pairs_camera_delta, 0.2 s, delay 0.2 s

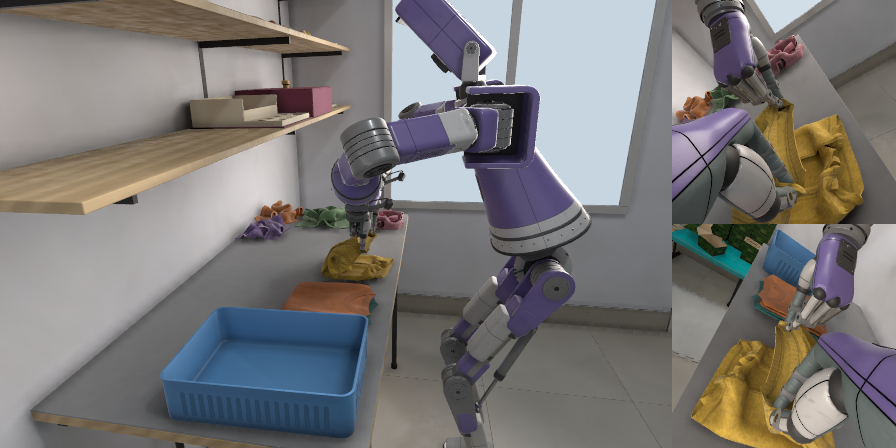R 113 19 1399, 3 95 31, -45 29 -84, 0, tips 16 41 123, 18 55 125, 7 45 63, -10 43 56. L 77 66 1262, 3 95 33, -3 33 -94, 0, tips 14 -40 123, 16 -55 125, 7 -45 62, -10 -43 56. Base. Camera 569, -3 -95 -32

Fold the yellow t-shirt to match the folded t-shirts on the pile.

R: position x=-1 y=+4 z=+2 rotation rx=+0.2 ry=+0.1 rz=+0.0 thumb thumb_x=+1 thumb_y=+12 thumb_z=-5 index index_x=+1 index_y=-14 index_z=-6 middle middle_x=+0 middle_y=-1 middle_z=+1 ring ring_x=+0 ring_y=-1 ring_z=+1 | L: position x=-1 y=+4 z=+0 rotation rx=-0.2 ry=-0.1 rz=+0.0 thumb thumb_x=+2 thumb_y=-12 thumb_z=-5 index index_x=+2 index_y=+14 index_z=-5 middle middle_x=+0 middle_y=+1 middle_z=+1 ring ring_x=+0 ring_y=+1 ring_z=+0 | base forward=+0 left=+0 turn_left=+0.0
